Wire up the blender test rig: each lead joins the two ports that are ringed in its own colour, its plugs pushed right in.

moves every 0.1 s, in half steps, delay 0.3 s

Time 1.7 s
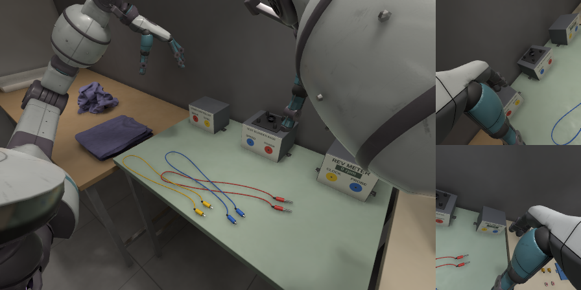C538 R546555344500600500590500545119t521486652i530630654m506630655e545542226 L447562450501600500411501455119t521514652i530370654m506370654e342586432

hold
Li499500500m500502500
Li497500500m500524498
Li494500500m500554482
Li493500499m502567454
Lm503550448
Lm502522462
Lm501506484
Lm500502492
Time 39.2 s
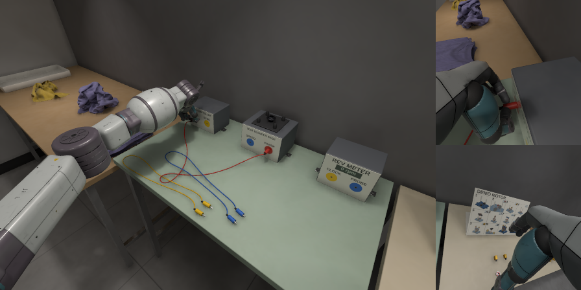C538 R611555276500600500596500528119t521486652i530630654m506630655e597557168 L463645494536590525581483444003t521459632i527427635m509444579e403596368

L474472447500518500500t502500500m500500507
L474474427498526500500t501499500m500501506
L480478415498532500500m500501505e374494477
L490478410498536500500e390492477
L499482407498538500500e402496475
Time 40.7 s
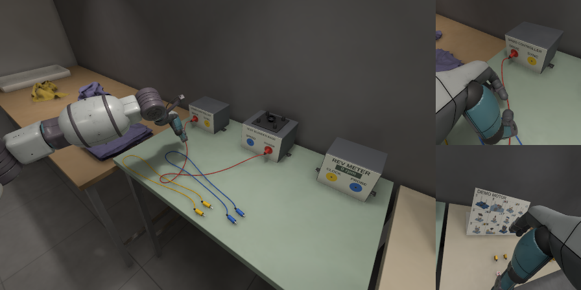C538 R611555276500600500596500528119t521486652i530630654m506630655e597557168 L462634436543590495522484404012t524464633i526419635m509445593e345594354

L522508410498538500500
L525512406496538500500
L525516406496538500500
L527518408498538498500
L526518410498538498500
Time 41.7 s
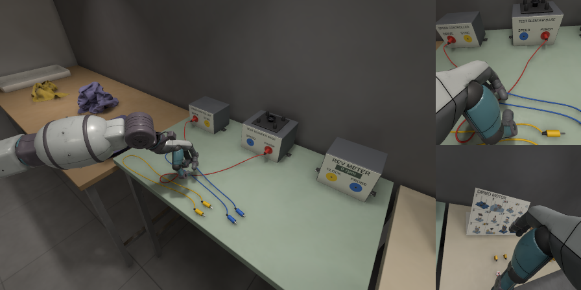C538 R611555276500600500596500528119t521486652i530630654m506630655e597557168 L474641389531590470461483409012t524464633i526419635m509445593e335595348

L517530460498518498500
L511522475498510500500
L506514487
L502506496500502500500
hold
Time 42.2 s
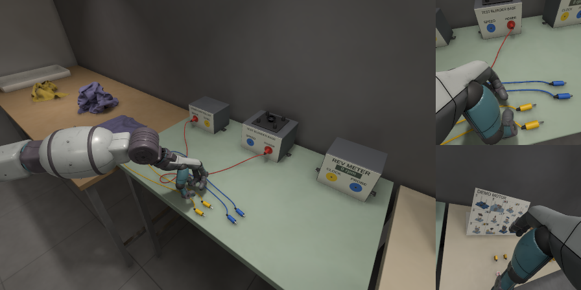C538 R611555276500600500596500528119t521486652i530630654m506630655e597557168 L478649376524590464444483419012t524464633i526419635m509445593e337596349

L500500500
hold
L502500498
L507504495
L515508490500498500500
L524514481
L529520477
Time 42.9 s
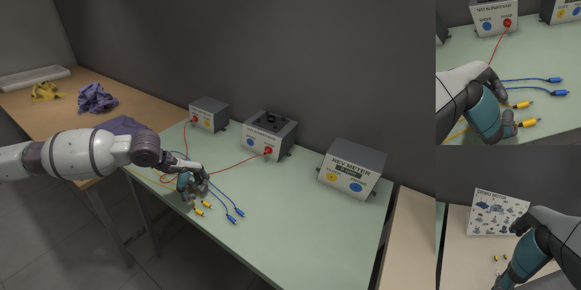C538 R611555276500600500596500528119t521486652i530630654m506630655e597557168 L479650375524590464443483419012t524464633i526419635m509445593e337597349

L522524480
L511524489t500499500i500502500
L502520496t500496500i500505500
L500514500
L500506500500498500500i501505500
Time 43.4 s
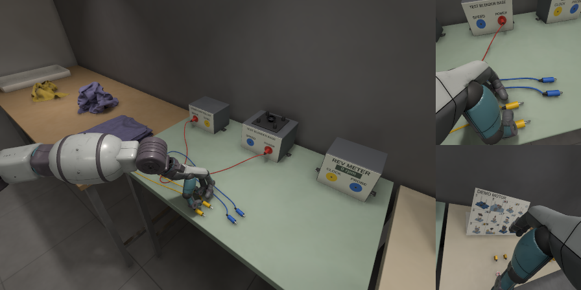C538 R611555276500600500596500528119t521486652i530630654m506630655e597557168 L484654370524590464444483419012t524464633i526419635m509445593e342599352

Li501505500
Li501505500
Lt500498500i501505500
Lt500497500i500505500
Lt500496500i500505500
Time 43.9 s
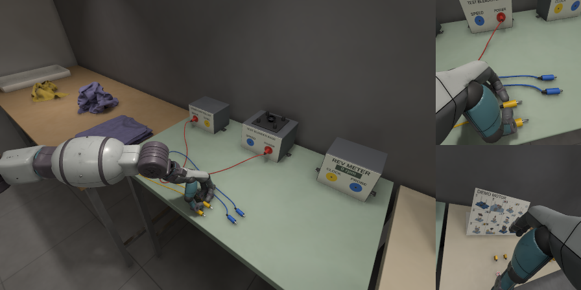C538 R611555276500600500596500528119t521486652i530630654m506630655e597557168 L485656370524590464445483419004t524460633i527426635m509445593e342599352

Lt500501501i499500500
Lt500498499i501502498m500500499
L500500500t500496498i501504497m500500496
L500494502i501504498
L497478506500498500500i501505498m500500496
